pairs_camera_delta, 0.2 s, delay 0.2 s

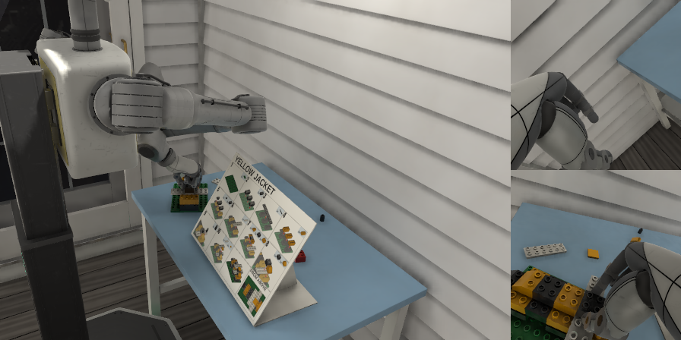R -228 55 1510, -6 73 68, 99 -2 10, 13, tips 15 30 134, 17 71 135, 7 49 68, -11 47 60. L -309 -185 1783, -6 89 45, -93 12 -35, 27, tips 14 -21 134, 16 -80 135, 7 -47 80, -11 -43 71. Base. Camera 1572, 6 -89 -46

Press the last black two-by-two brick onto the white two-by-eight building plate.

R: position x=+0 y=-1 z=+1 rotation rx=-0.1 ry=+0.0 rz=+0.0 grip=-13 thumb thumb_x=+0 thumb_y=-1 thumb_z=+0 index index_x=+0 index_y=+1 index_z=+0 middle middle_x=+0 middle_y=+0 middle_z=+0 ring ring_x=+0 ring_y=+0 ring_z=+0 | L: position x=+0 y=+0 z=+0 grip=-1 thumb thumb_x=+0 thumb_y=+0 thumb_z=+0 index index_x=+0 index_y=+0 index_z=+0 middle middle_x=+0 middle_y=+0 middle_z=+0 ring ring_x=+0 ring_y=+0 ring_z=+0 | base forward=+0 left=+0 turn_left=+0.0
